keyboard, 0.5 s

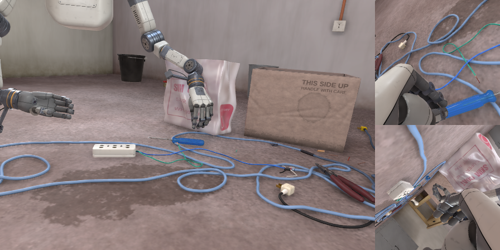R -380 207 788, 83 -3 -56, 54 28 79, 50, tips 15 14 124, 21 79 125, 4 79 125, -12 80 122, -27 82 109. L 45 252 930, 0 100 0, -32 0 95, 0, tips 15 -38 125, 21 -51 126, 4 -51 126, -13 -56 121, -28 -53 110. Camera 329, 2 26 96, 100 -7 0

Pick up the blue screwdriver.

R> x1 L> d5 f12 s3 e5 z32 thumb 0 20 0 index 1 -24 0 middle 0 -19 0 ring 0 -18 1 little -1 -21 1
